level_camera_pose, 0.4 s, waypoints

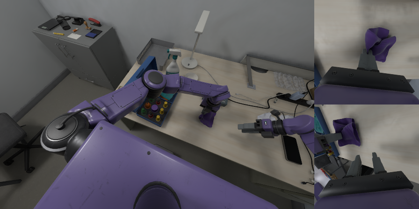R 475 577 155, -53 83 19, 78 56 -28, 34. L 311 633 283, 3 100 -2, 85 -4 -53, 3. Base. Head 25 62. Camera 697, 0 88 47, 100 0 0
R619644289447583519578556472034 L578658321503600498585496447003 B500500500 E500500

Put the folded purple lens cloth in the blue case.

L577639322500600501585501447000
